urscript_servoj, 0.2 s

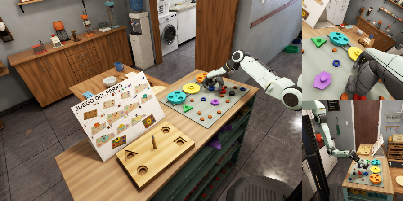R joints 47 6 98 26 -76 -32, 501 -286 944, 3 12 -99, 98 -21 0, 17, tips 22 31 129, 23 81 130, 7 52 89, -13 48 79. Torso joints 809. Base. Camera 388 665 1590, 42 -69 -59, -89 -43 -13
servoj([0.8116, 0.1103, 1.7062, 0.4473, -1.3316, -0.5541])
rq_move(218)
set_thumb([0.022, 0.031, 0.129])
set_index([0.023, 0.081, 0.130])
set_middle([0.007, 0.052, 0.089])
set_ring([-0.013, 0.048, 0.079])
set_torso([0.809])
set_base([0.000, 0.000, 0.0000])

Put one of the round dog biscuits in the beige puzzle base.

servoj([0.8475, 0.1081, 1.7146, 0.4925, -1.3835, -0.6447])
set_middle([0.007, 0.052, 0.090])
set_ring([-0.014, 0.049, 0.080])
set_base([0.000, 0.000, 0.0001])
